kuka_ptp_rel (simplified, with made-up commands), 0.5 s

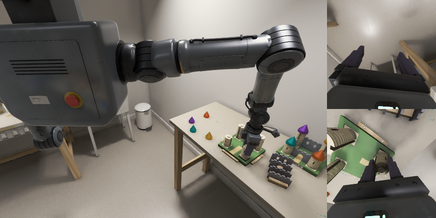R joints 49 105 -102 92 -38 9 0, 147 -686 931, 0 0 -100, -98 17 0, 37. L joints 0 -1 17 99 -5 -99 -12, 419 349 875, 0 0 -100, 0 100 0, 94. Torso joints 557. Base. Camera -437 -318 1515, 86 6 -51, 5 -100 -3

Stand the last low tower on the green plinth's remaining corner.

R: PTP_REL {A1 -0.42, A2 -1.33, A3 -1.26, A4 -0.94, A5 1.76, A6 -0.06, A7 0.49}
R: GRIP(0.3)
